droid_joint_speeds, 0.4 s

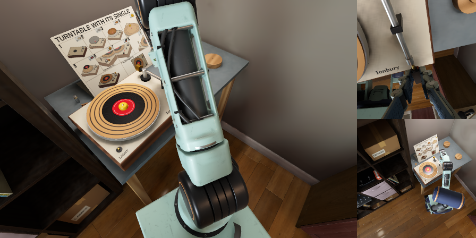R joints 8 39 -6 84 -13 82 -31, 453 -168 942, -46 -19 -87, 38 -93 0, 17. Torso joints 314. Base. Head -29 53. Camera -16 99 1441, 52 -29 -80, -49 -87 0

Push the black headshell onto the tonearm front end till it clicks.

[-0.02, 0.03, 0.01, -0.06, 0.01, 0.02, 0.03, 0.94, 0.000, 0.000, 0.000, 0.000, 0.00, 0.00]
